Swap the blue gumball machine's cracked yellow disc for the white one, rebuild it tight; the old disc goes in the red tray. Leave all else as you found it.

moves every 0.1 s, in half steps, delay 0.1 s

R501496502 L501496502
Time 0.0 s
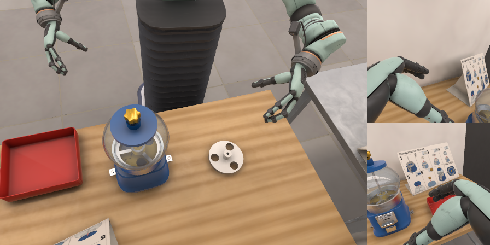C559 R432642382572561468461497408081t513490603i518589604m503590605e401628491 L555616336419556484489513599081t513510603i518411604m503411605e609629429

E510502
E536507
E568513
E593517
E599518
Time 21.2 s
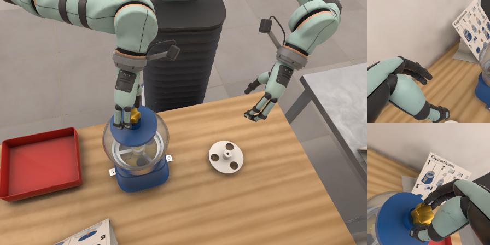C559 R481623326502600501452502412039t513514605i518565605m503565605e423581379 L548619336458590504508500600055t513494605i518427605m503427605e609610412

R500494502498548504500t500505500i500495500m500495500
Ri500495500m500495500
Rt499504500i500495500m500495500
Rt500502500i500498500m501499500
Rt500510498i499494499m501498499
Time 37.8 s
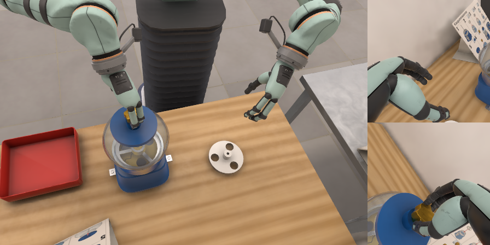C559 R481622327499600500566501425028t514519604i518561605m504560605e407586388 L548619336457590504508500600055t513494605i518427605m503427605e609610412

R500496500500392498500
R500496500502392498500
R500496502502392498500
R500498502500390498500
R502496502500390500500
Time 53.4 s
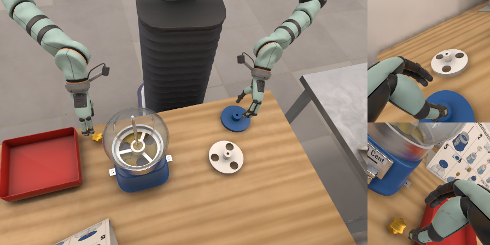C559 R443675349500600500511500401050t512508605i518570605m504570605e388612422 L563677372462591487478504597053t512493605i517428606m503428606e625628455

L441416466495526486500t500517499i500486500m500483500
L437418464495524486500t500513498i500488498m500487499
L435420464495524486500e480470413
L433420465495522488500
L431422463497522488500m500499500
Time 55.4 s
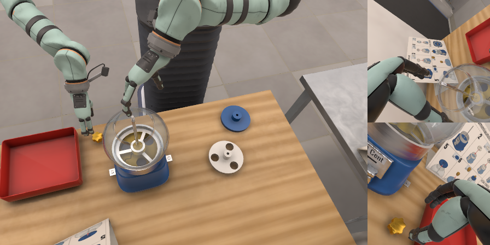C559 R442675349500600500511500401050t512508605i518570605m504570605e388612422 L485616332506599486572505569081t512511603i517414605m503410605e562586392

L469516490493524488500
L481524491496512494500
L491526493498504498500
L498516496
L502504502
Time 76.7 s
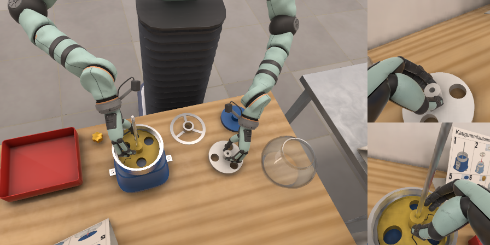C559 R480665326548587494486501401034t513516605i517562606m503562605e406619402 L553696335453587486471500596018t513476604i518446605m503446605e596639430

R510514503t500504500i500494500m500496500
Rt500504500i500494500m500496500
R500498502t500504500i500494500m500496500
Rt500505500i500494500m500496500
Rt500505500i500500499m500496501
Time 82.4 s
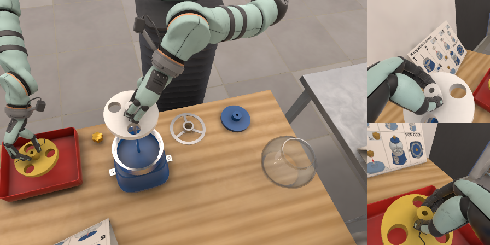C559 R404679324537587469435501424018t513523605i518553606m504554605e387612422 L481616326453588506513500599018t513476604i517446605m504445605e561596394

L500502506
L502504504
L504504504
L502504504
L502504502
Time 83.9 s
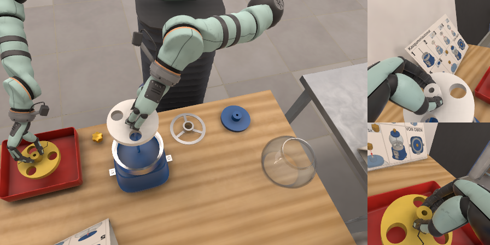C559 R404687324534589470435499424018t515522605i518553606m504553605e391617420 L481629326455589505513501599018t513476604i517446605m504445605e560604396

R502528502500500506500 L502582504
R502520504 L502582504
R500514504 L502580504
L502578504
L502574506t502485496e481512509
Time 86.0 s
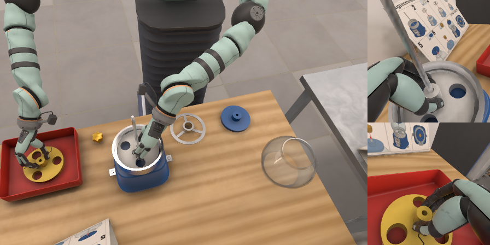C559 R404694324532590471436498423025t513519605i518557606m504557605e393620420 L482666326455589504512502599025t513479604i517442605m504442605e556611400

R499448520500498500500t499493500 L528446502
R514438523500494500500i500505500 L538434503500500498500t500501500i500499500m500500499
R538438523500488498500e471458512 L548438505499500490500t500503500i500497500m500498500
R558442524500482498500t500499500i500501500m500502500e476460506 L559450506499502480500t500508500i500492500m500493500
R574444525500480498500t500494500i500506500m500507500 L577462505496502474500t500514500i500486500m500486500
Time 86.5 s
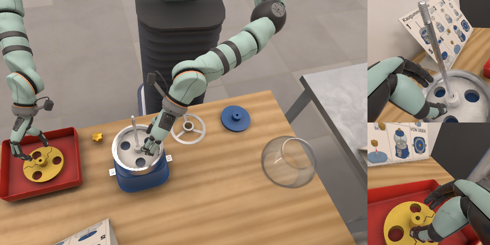C559 R408680329534590473441498420044t513511605i518568605m504567605e385610425 L491652326460592503512502599043t513489604i517433605m504433605e570605396

R584444524500478498500 L593474506496502472500t500517500i500483500m500483500e564470496
R590446526502480498500 L601484507496502474500t500518498i500483498m500482499e568474501
R592448526502480498500 L605490507498502478500t500518494i500483494m500482495e569480507
R592452526500480498500 L605494507499502480500t501517492i500484491m500482492e567484513
R594456526500482498500 L607496507499502482500t500514492i500487491m500486492
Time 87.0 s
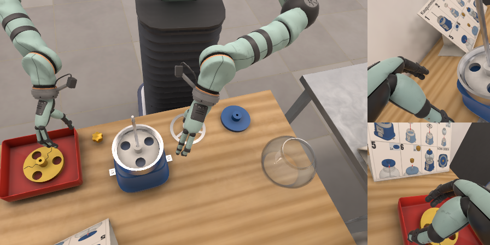C559 R431666335538590480456499410056t513505605i518574605m504574605e384606424 L518648327482598499514503599081t513514602i517408603m504407603e590599398

R596458527500482498500 L607496507499502484500t499508494i500489492m500492495
R596460527500482498500 L607498505499500484500t500504497i500496496
R598464527502480498500 L604500503499500484500t500501499
R598468527502480498500e526514464 L604502503499502486500
R598472527500480498500e531518462 L605502505499502486500
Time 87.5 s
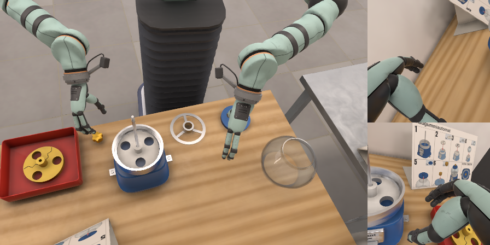C559 R457657343542590487473499404056t513505605i518574605m504574605e389609417 L547648328496600498516503599081t513525595i517397596m504397597e607596405

R598478529500480498500e537524461 L605502505497500486500
R600486529500478498500 L604504503497500486500
R600494529500476498500 L604506503499500484500
R598506531502474498500 L602508503499500482500
R592522532502470498500 L598512503497500484500
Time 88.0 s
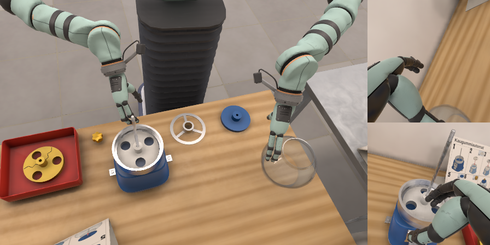C559 R485654350545589496493500400056t513505605i518574605m504574605e401618407 L576650328510599496517503599081t513525595i517397596m504396596e619594414

R584542528500468498500 L588514502497500486500e523492520
R576558527500468496500 L574516501497500488500
R562572524500470496500 L552518500
R550580521500472498500e536524495 L532518500500500498500
R539582517500482498500e538528501 L514510501
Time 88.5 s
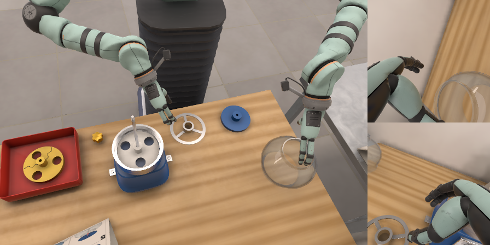C559 R506669358546588510522500402056t513505605i518574605m504574605e413627404 L597655328519598494517503598081t513525595i517397596m504396596e623594418

R533578514500492498500
R523560512
R515538509
R506520504
hold
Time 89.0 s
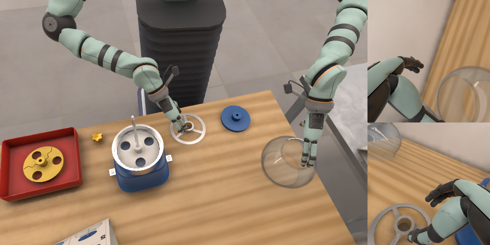C559 R514686361546588514528500404056t513505605i518574605m504574605e420634407 L598656328520598494517503598081t513525595i517397596m504396596e623594418

R498498502
hold
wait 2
R498498500 L496496502
R496498500 L496496500
hold
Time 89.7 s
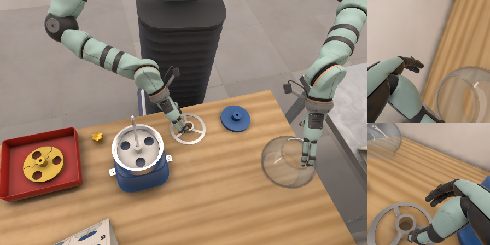C559 R514686361546588513528500404056t513505605i518574605m504574605e420634407 L597656328520598494517503598081t513525595i517397596m504396596e623594418

hold
L498498502
hold
R502504504 L500506502
R510518505 L504520502
R517534507t500505500i499495500m500495500 L508536501
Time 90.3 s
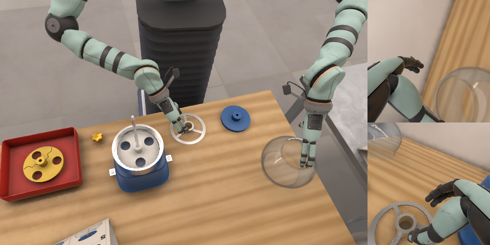C559 R515688361546588513528500404056t513505605i518574605m504574605e421635408 L598659328520598494517503598081t513525595i517397596m504396596e623595418

R521544509 L510548501
R523544510t500505500i500495500m500495500 L510548501t500495503i500506504m500505503
R519536511t500504500i500495500m500495500 L508540501
R511522507t500504500i500495500m500495500 L504526502i500506504m500504503
R502508504t500504500i500495500m500495500 L502510502i500506503m500504503
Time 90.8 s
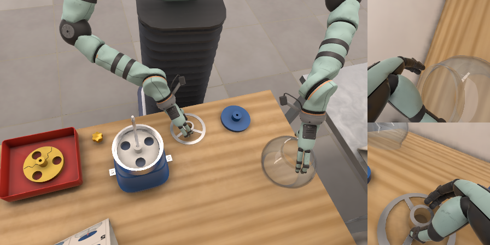C559 R520699363546588513528500404042t513511605i518566605m504566605e428641411 L600671327520598494517503598081t513520598i517402599m504401599e620602418

Rt500504500i500495500m500495500 Lt500499501i500506503m500504503
Rt500504500i500495500m500495500 Lt500498501i500504502m500505503
Rt500504500i500498500m500495500 Lt500497502i500499500m500505503
Ri500498500m499500500 Lt500496502m500505503
Rt500510498i500495499m500499499 Lt500501500m500505502
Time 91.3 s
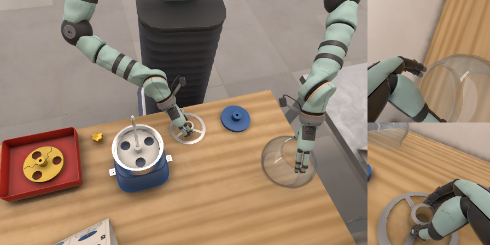C559 R520699363546588513528500404036t513514605i518562605m504562606e429641411 L600671327520598494517503598081t513518600i517404601m504407604e620602418

Rt501516497i500491498m500496499 Lt500500499i500503501m500501500
Rt501517496i500490497m500495498 Lt500494502i500507503m500502500
Rt501517496i499488497m500493498 Lt500488504i500510504m500504501
Lt500484505i500511504m500506501
Lt500486504m500506501
Lt500485504i500512503m500508501
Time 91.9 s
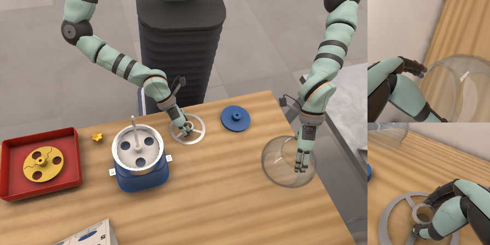C559 R520699363546588513528500404033t512516604i517562605m503562605e429641411 L600671327520598494517503598081t513515601i518407602m503408604e620602418

Rt501511498i500492499m500495499
hold
R500490500
R500478500m501495499
R498466502e489486485
R498456502e487482483
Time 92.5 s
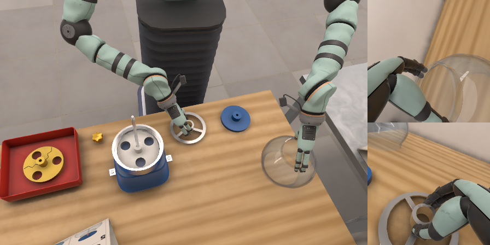C559 R520695363546588513528500404034t512515604i518562605m503562605e427639410 L600671328520598494517503598081t513515601i518407602m503408604e620602418

R498454500t501513498i500491498e489486487
R500464500t502515497i500490498m500494499
R498478500t502516497i499489498
R498488502t502517496
Rm500494498
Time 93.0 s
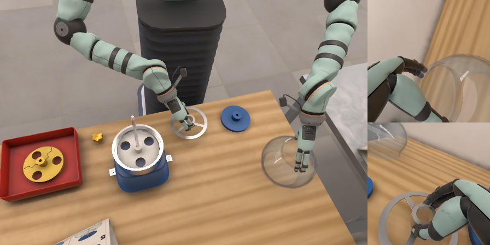C559 R520688363546588513528500404033t513515604i517561605m503562605e425637408 L600671327520598494517503598081t513515601i518407602m503408604e620602418

Lt500487503i499512504
hold
R500488500500502500500
R500470498500506500500
R500446498500510500500
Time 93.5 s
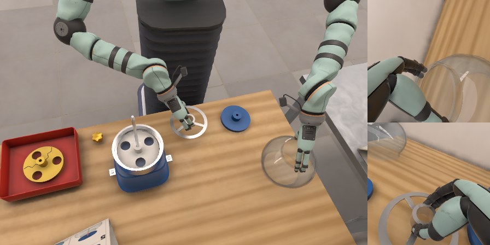C559 R520685363546588512526500403033t513516604i517561605m503562605e425637408 L600671327520598494517503598081t513515601i518407602m503408604e620602418

R500422498498510502500
R500406496498510502500
R497398492500510500500e500476472
R493394486500510500500e497468464 Lt499488503i499513504m501509502
R487392483500510500500e499466462
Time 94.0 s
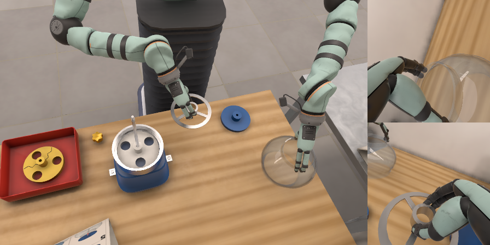C559 R519661360546588507516499401033t513516604i517561605m503562605e424633403 L600671327520598494517503598081t513515601i518407602m503408604e620602418

R483396479500508502500e497462462
R476398476500508502500e495456462
R470398472500510500500e489450463
R466402468500510500500
R457408461498508502500
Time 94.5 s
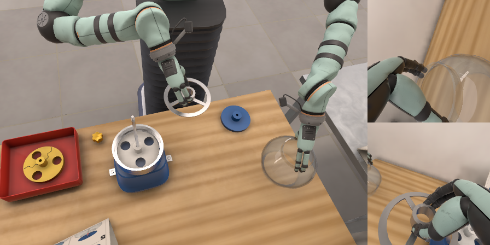C559 R512634353546589503507499400033t513516604i517561605m503562605e422620393 L600671327520598494517503598081t513515601i518407602m504408605e620602418

R451414455498508502500
R444422452500510500500
R438430450500510500500t500516497i500488497
R432440447498512500500
R428452443498512502500
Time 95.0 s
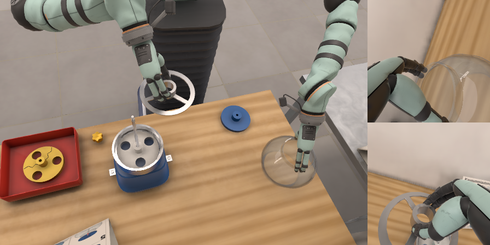C559 R496614339546589498498499400033t512515604i518561605m503562605e413606390 L600671327520598494517503598081t513515601i518407602m504408605e620602418

R432470445500512502500
R441488454500510500500
R453504465498508500500 Lt500489503
R466520476
R481534487t503517497i500490498
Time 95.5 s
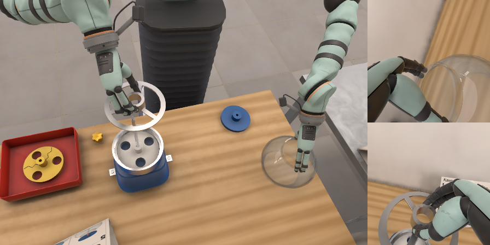C559 R482613327545589494490498400033t511515604i518561605m503562605e408604392 L600671327520598494517503598081t513515601i518407602m504408605e620602418

R494544498
R498556502
R500568502
R500580502
R500588502
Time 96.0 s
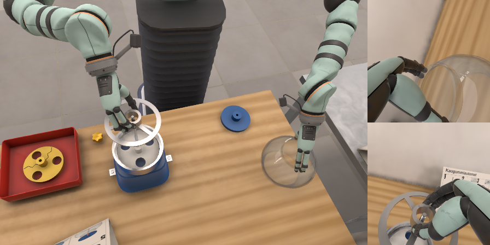C559 R481631326545589494490498400033t513515604i518561605m503562605e408614398 L600671327520598494517503598081t513515601i518407602m504409605e620602418

R500590504
R500590502
R500578502
R500560504
R500544504
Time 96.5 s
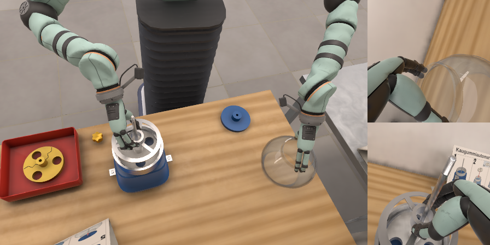C559 R481653326545589494491498400033t513515604i518561605m503562605e410624404 L600671327520598494517503598081t513515601i518407602m504408605e620602418

R500532502
R500518502
hold
hold
hold
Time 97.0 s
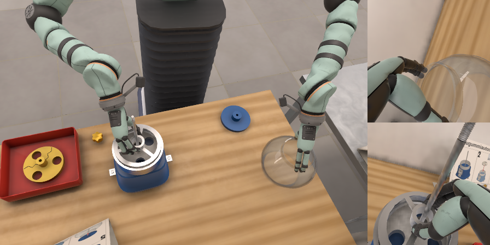C559 R481659326545589494490498400033t513515604i518561605m503562605e411627405 L600671327520598494517503598081t513515601i518407602m504408605e620602418

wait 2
R498498500502500500500
R498500500504500498500
R500504502
R500506502
R500506502
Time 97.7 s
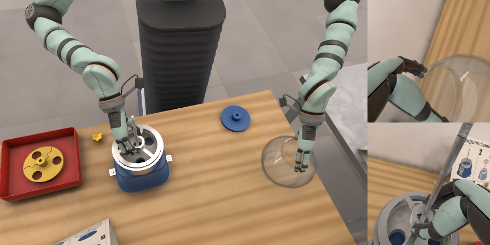C559 R481660326546589496490500400033t513515604i518561605m503562605e411627405 L600671327520598494517503598081t513515601i518407602m504408605e620602418

R498506502
R500506502i499489497
R500506502
R500506502
R500506502
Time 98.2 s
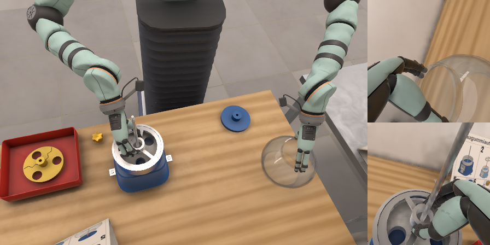C559 R481663326545589496490500400033t513515604i518561605m503561605e412628406 L600671327520598494517503598081t513515601i518407602m504408605e620602418

R500506500 Lt501490503m501510502
R500506500
R498506502
R498506502
hold
